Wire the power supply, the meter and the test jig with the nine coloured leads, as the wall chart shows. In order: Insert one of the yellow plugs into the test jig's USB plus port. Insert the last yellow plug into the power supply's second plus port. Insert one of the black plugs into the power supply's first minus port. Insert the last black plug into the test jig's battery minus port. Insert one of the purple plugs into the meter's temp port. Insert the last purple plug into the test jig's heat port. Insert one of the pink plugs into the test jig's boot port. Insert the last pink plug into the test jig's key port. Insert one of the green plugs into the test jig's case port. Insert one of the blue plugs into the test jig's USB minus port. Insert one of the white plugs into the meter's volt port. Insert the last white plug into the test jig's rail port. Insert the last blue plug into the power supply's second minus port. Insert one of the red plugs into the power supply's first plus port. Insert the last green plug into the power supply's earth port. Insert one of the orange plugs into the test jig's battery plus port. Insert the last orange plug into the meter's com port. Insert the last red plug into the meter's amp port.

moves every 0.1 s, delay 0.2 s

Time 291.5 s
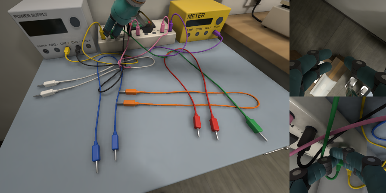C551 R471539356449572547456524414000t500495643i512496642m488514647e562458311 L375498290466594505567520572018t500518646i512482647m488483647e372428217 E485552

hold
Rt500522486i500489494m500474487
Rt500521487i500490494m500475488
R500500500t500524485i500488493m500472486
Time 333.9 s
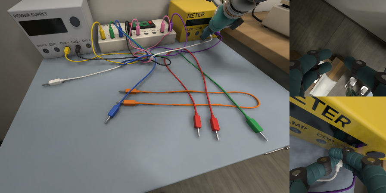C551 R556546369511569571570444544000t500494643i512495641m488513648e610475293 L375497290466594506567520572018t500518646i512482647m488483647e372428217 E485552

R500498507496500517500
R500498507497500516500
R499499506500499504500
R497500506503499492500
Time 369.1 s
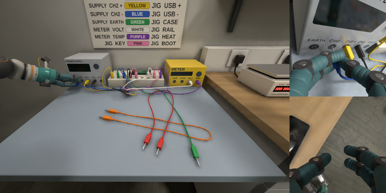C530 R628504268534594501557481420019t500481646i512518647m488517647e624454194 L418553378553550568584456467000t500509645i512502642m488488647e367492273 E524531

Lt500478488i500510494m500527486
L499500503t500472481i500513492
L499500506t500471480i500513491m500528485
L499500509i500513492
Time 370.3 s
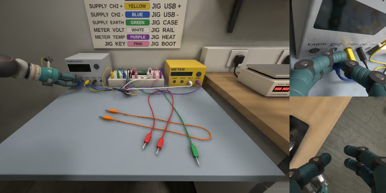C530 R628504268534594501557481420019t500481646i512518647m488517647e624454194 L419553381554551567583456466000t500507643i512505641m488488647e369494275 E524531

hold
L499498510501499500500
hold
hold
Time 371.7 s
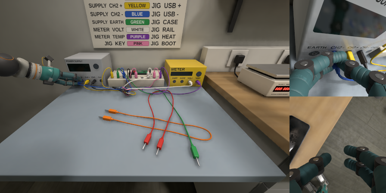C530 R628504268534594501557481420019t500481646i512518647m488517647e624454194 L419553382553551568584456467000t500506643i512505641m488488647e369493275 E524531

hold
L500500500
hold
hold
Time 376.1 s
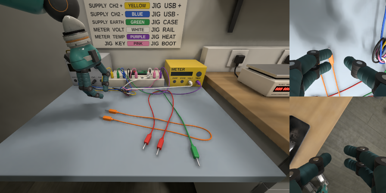C530 R628504268534594501556480420019t500481646i512518647m488517647e625454194 L464544336516599504539490592018t500518645i512483647m488482647e390465302 E524531

L543501469483475514500
L543500470483475515500
L542500471484475517500
L541501471485475519500e560508507
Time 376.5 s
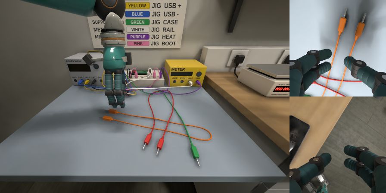C530 R628504268534594501556480420019t500481646i512518647m488517647e624454194 L482544322500598481502519598018t500518645i512483647m488482647e411470312 E524531

L539502473485474522500e561506502
L534503476486475523500
L527507481488478522500
L520512486491483520500
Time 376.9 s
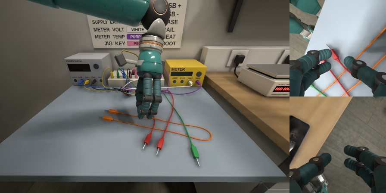C530 R628504268534594501556480420019t500481646i512518647m488517647e624454194 L499544310485589456458534584018t500518645i512483647m488482647e437474316 E524531

L510517492495490513500
L503519497498495506500
L500512500499498502500
L500504500
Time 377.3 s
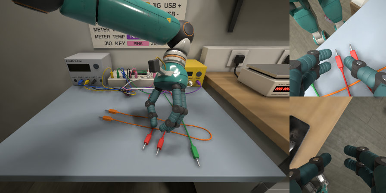C530 R628504268534594501556480420019t500481646i512518647m488517647e624454194 L508548303475576440430528566018t500518645i512483647m488482647e455481312 E524531

hold
hold
hold
L500502500
L501505499500501500500
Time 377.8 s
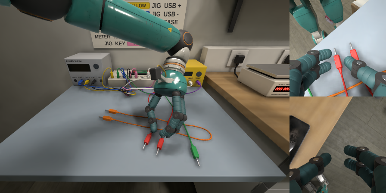C530 R628504268534594501557481420019t500481646i512518647m488517647e624454194 L508551303475575439428528564018t500518645i512483647m488482647e457483311 E524531

L502506498
L502505497500501500500
L501505497501502499500
L501506498
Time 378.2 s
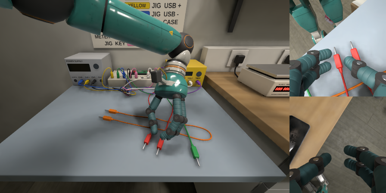C530 R628504268534594501557481420019t500481646i512518647m488517647e624454194 L508553303474575440429528565018t500518645i512483647m488482647e458484311 E524531

L501506499500501500500
L501506499
L500505500
L500505500
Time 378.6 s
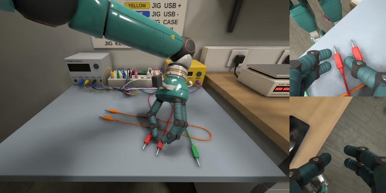C530 R628504268534594501557481420019t500481646i512518647m488517647e624454194 L509555302473576440430528566018t500518645i512483647m488482647e459485310 E524531

L500505500
L500505500
L500505500
L500506500
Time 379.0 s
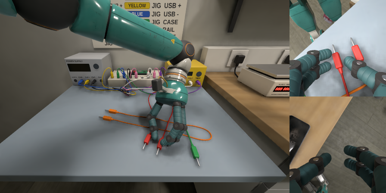C530 R628504268534594501557481420019t500481646i512518647m488517647e624454194 L508557302473576440430528566018t500518645i512483647m488482647e459486310 E524531

L501500500
L501499499t500502501
Lt500502501
Lt500502501
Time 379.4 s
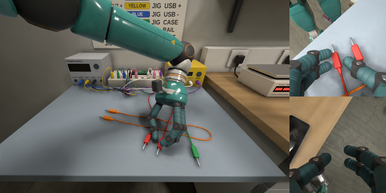C530 R628505268534594501557480420019t500481646i512518647m488517647e625454194 L508558302473576440430527566018t500517645i512483647m488482647e460486309 E524531

L500500500
hold
Lt500495501i500506500m500506500
L500502500t500495500
L500503500t500494500i500506500m500506500
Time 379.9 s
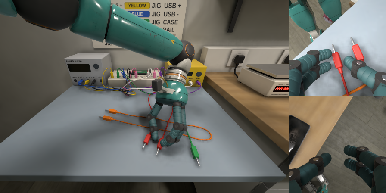C530 R628504268534594501557481420019t500481646i512518647m488517647e624454194 L508557302473576440430528566018t500518646i512483647m488482647e459486310 E524531

L500503499t500494500i500506500m500506500
L500503499t500495500i500506500m500506500
Lt500501500i500506500m500501499
Lt500490495i500507496m500510495
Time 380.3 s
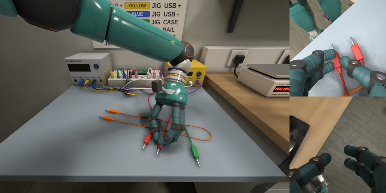C530 R628504268534594501557481420019t500481646i512518647m488517647e625454194 L508558302473576440430528566005t500511646i512490647m488488648e460487309 E524531

Lt500478488i500515492m500519491
Lt500468479i500521486m500528485
L500501500i500518489m500529485
L500500500t500472481m500530484
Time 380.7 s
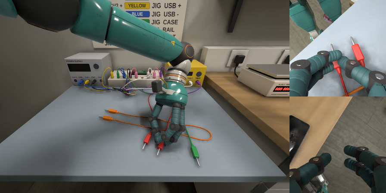C530 R628504268534594501557480420019t500481646i512518647m488517647e625454194 L508558302473576440431528566000t500508644i512500643m488488647e460487309 E524531

L501497500t500473483
L501493500t500474483i500513492m500531483
L500488500t500478486i500510494m500529485
L500486500t500483491i500506497m500524488
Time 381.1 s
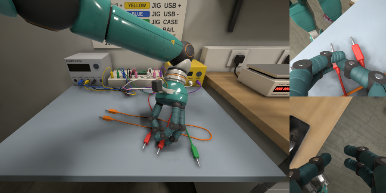C530 R628504268534594501557481420019t500481646i512518647m488517647e624454194 L509557302473576440431528566000t500506643i512503641m488487647e459486309 E524531

L500486500t500489495i500502500m500520491
L500487500t500490496i500501500m500518492
L500489500
L500493500
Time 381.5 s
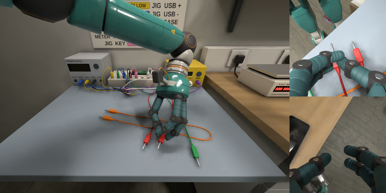C530 R628504268534594501557481420019t500481646i512518647m488517647e624454194 L509552302473576441430528566000t500507644i512501643m488487647e458483311 E524531

L500497500
hold
hold
hold
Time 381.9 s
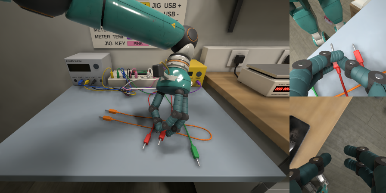C530 R628504268534594501557481420019t500481646i512518647m488517647e624454194 L509549302473576441430528566000t500508645i512501643m488487647e457481311 E524531

hold
hold
L499501500
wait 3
L499490501501504497500
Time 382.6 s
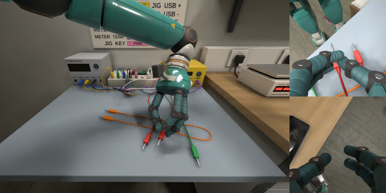C530 R628504268534594501557481420019t500481646i512518647m488517647e624454194 L508549302473576440430528566000t500508645i512501643m488487647e457481311 E524531

L497479503502509494500
L492467508504517490500
L486459514506525487500
L482456519506529485500
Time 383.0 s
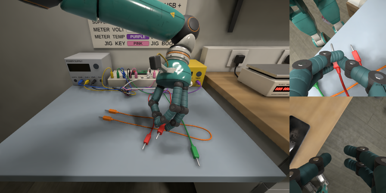C530 R628504268534594501557481420019t500481646i512518647m488517647e624454194 L507543303472579445439530573000t500508645i512501643m488487647e455478313 E524531

L478460523506532486500
L475467526506534489500e476470503
L473474529506536491500e477468501
L470483531506537493500e475474500
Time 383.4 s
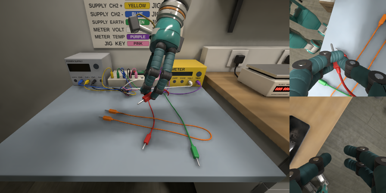C530 R628504268534594501557481420019t500481646i512518647m488517647e624454194 L499526312470589465483531594000t500508645i512501643m488487647e445465316 E524531

L468490533505537495500e472483499
L467495534505537497500
L467498534505537500500
L467500534505537503500
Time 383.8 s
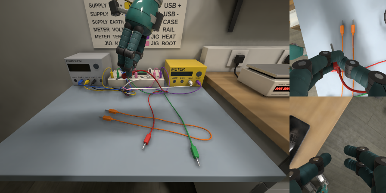C530 R628504268534594501557481420019t500481646i512518647m488517647e625454194 L486519326466594490537523590000t500508645i512501643m488487647e434454316 E524531

L467501534504537505500
L467502535504537507500t500487494i500503498m500520491
L467504534504536509500t500484492i500506497m500523489
L467508533504536512500t500488494i500503498m500520491
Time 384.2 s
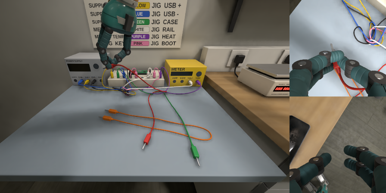C530 R628504268534594501557481420019t500481646i512518647m488517647e624454194 L472519342464592516578521559000t500508645i512501643m488487647e423451314 E524531

L469513532504535514500t500485492i500505497m500523489
L471522530504534516500t500481490i500508496m500525487
L473530528504532518500t500478487i500510494m500527485e489508497
L476538525503530520500t500476485i500512493m500530483e496513500
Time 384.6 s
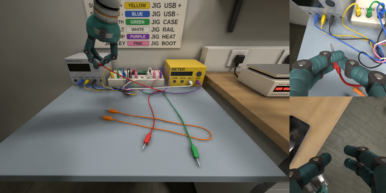C530 R628504268534594501557481420019t500481646i512518647m488517647e625454194 L458524356462583540593535514000t500508644i512502642m488488647e413451312 E524531

L480543521503528520500t500473483i500513492m500532482e501519502
L484547517503524519500t500474483e506524504
L489542515503519516500m500533481
L495535511502512511500
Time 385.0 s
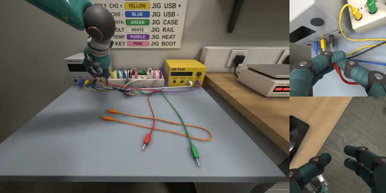C530 R628505268534594501557480420019t500481646i512518647m488517647e624454194 L448540367462570560577560478000t500507644i512504641m488488647e410457312 E524531

L498526507501505505500
L499513503t500474483i500511493m500528486
L500504501t500479487i500507496m500524489
Lt500484492i500502499m500519492
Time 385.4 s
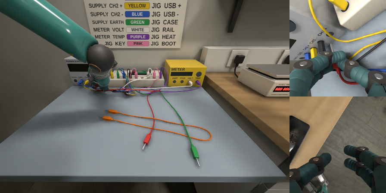C530 R628504268534594501557481420019t500481646i512518647m488517647e624454194 L446553371462564567564570470000t500506644i512504641m488488647e414466313 E524531

Lt500488494i500499500m500517493
Li500501500
L500501502
L500501504499499500500
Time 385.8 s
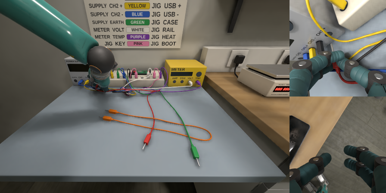C530 R628504268534594501556481420019t500481646i512518647m488517647e624454194 L446554371463564567565570470000t500507644i512501642m488487648e415467313 E524531

L500501506498498500500
L501500506498498500500
L501500506
L500500505
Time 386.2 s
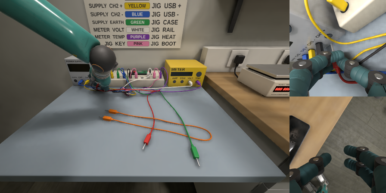C530 R628504268534594501557481420019t500481646i512518647m488517647e624454194 L446554373461565565565569470000t500507644i512501643m488487648e416467314 E524531

L500500505
L500500505
L500500505
L499500505
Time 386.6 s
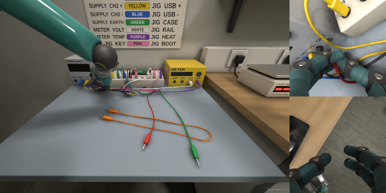C530 R628504268534594501557481420019t500481646i512518647m488517647e624454194 L447554375461565565565569470000t500507644i512501643m488487648e417468314 E524531

L499500505
L500500505
L500500505
L500500505
